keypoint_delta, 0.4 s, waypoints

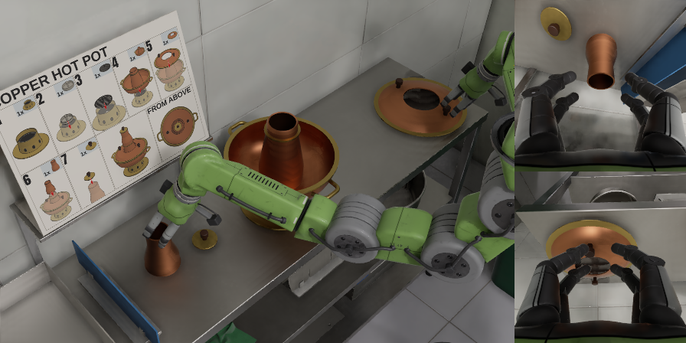R 540 1138 1385, -28 92 28, -73 -1 -68, 31, tips 18 -24 147, 18 24 146, -18 24 147, -18 -24 147. L -200 1083 912, -38 90 20, -45 0 -89, 70, tips 19 43 146, 18 -43 147, -18 -43 146, -18 42 146. Base. Camera 1234, 0 71 70, 100 0 0

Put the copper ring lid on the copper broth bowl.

R515517517510501502503502497t500500500i500501500m500500500r500500500 L500500500498500497502500505t500500500i500500500m500500500r500500500 B500500500
